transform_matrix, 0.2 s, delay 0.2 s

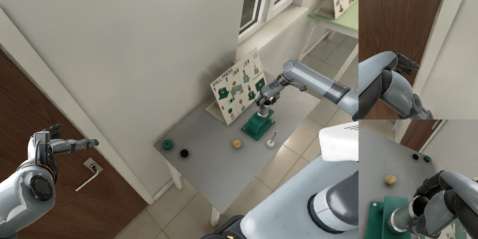R 481 -451 216, -2 0 -100, 36 93 -1, 40, tips 17 19 123, 26 75 125, 6 76 124, -13 40 62. L 493 344 682, 41 -62 -66, -81 -59 5, 96, tips 17 13 122, 29 -106 123, 6 -107 125, -18 -107 121. Camera 109 230 1102, 52 -24 -82, -55 -83 -10
right matrix: -0.934 0.358 -0.016 0.481 0.358 0.934 -0.003 -0.451 0.014 -0.008 -1.000 0.216; gripper: 0.040; thumb: 0.017 0.019 0.123; index: 0.026 0.075 0.125; middle: 0.006 0.076 0.124; ring: -0.013 0.040 0.062
left matrix: 0.423 -0.806 0.414 0.493 -0.514 -0.590 -0.623 0.344 0.746 0.051 -0.664 0.682; gripper: 0.096; thumb: 0.017 0.013 0.122; index: 0.029 -0.106 0.123; middle: 0.006 -0.107 0.125; ring: -0.018 -0.107 0.121

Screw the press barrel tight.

right matrix: -0.401 0.916 -0.010 0.481 0.916 0.401 0.005 -0.451 0.009 -0.007 -1.000 0.215; gripper: 0.026; thumb: 0.020 0.050 0.114; index: 0.025 0.058 0.121; middle: 0.006 0.058 0.119; ring: -0.013 0.040 0.058
left matrix: 0.424 -0.805 0.414 0.494 -0.514 -0.590 -0.622 0.345 0.746 0.051 -0.664 0.682; index: 0.029 -0.106 0.124
